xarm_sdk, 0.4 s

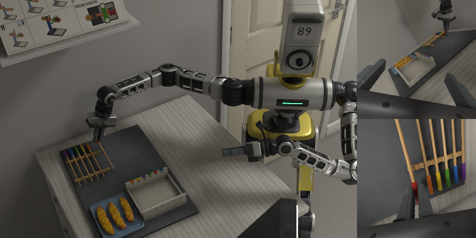R 152 -773 59, 18 -29 -94, 52 -79 34, 8. L 316 -245 166, 10 -99 -11, -77 -1 -64, 110. Base. Camera 1476 -255 1258, -77 -10 -63, -10 99 -4
right.set_servo_cartesian([152.3, -772.8, 59.3, 160.3, 0.3, 33.1])
right.set_gripper_position(62)
left.set_servo_cartesian([315.7, -245.3, 165.8, -100.2, -49.5, -166.3])
left.set_gripper_position(850)
base.move(0.0, 0.0, 0.0)

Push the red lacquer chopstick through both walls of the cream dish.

right.set_servo_cartesian([149.8, -675.3, 71.6, 173.3, 0.3, 33.2])
right.set_gripper_position(3)
left.set_servo_cartesian([315.6, -245.2, 165.9, -100.2, -49.5, -166.2])
base.move(0.1, 0.1, 0.0)
